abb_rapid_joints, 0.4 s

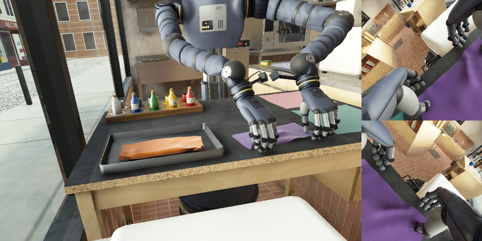R joints 62 -10 -80 36 49 -40 20, 649 136 16, 1 2 -100, 83 56 2, 36, tips 15 21 124, 21 72 125, 4 72 125, -13 73 122, -28 74 110. L joints 57 53 -86 94 28 -54 77, 577 295 16, 1 1 -100, -98 -22 -1, 36, tips 14 -21 124, 21 -72 125, 4 -72 125, -12 -73 122, -28 -74 109. Torso joints 789. Base. Camera 1254 11 311, -93 -16 -34, -15 99 -7
T_ROB_R: MoveAbsJ [61.9,-10.1,-80.1,36.4,49.5,-39.9,20.2], vmax, fine, tool0;
T_ROB_R: g_MoveTo 35.8;
T_ROB_R: Set_thumb [15.0,21.3,124.4];
T_ROB_R: Set_index [21.1,72.1,125.5];
T_ROB_R: Set_middle [4.1,72.3,125.0];
T_ROB_R: Set_ring [-13.0,73.0,121.9];
T_ROB_R: Set_little [-27.9,74.3,109.6];
T_ROB_L: MoveAbsJ [57.4,52.8,-86.3,94.2,28.3,-54.2,76.6], vmax, fine, tool0;
T_ROB_L: g_MoveTo 35.8;
T_ROB_L: Set_thumb [14.5,-21.4,123.9];
T_ROB_L: Set_index [21.2,-72.2,125.0];
T_ROB_L: Set_middle [3.7,-72.2,125.0];
T_ROB_L: Set_ring [-12.5,-72.9,121.8];
T_ROB_L: Set_little [-28.0,-74.2,109.4];
Set_torso [789.4];
Set_base [0.0,0.0,0.0];

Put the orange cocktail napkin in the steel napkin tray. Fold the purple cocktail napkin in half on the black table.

T_ROB_R: MoveAbsJ [61.7,-9.6,-80.2,37.3,49.0,-39.9,20.7], vmax, fine, tool0;
T_ROB_R: g_MoveTo 31.6;
T_ROB_R: Set_thumb [15.1,24.5,123.9];
T_ROB_R: Set_index [21.1,70.1,125.5];
T_ROB_R: Set_middle [4.1,71.3,125.0];
T_ROB_R: Set_ring [-12.0,68.5,121.9];
T_ROB_R: Set_little [-27.9,70.8,109.6];
T_ROB_L: MoveAbsJ [57.2,52.9,-86.2,94.6,28.1,-54.4,76.8], vmax, fine, tool0;
T_ROB_L: g_MoveTo 31.9;
T_ROB_L: Set_thumb [15.5,-24.4,123.9];
T_ROB_L: Set_index [21.2,-71.2,125.0];
T_ROB_L: Set_middle [3.8,-71.2,124.9];
T_ROB_L: Set_ring [-12.5,-69.4,121.8];
T_ROB_L: Set_little [-27.0,-70.7,109.4];
